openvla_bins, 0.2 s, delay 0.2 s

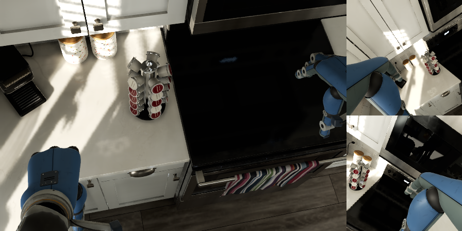R 396 -41 1174, -7 40 91, -20 -90 38, 154, tips 26 -17 196, 37 167 199, 7 168 200, -22 168 194. L -234 172 986, -7 39 92, 19 91 -37, 103, tips 26 13 197, 26 -161 199, 10 -70 120, -19 -64 107. Camera 1603, 7 -40 -92

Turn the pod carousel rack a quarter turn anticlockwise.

128 128 128 128 128 128 255 128 128 128 128 128 128 128 128 128 128 128 128 135 113 148 140 123 151 138 128 128 128 128 135 128 128 128 128 128 128 128
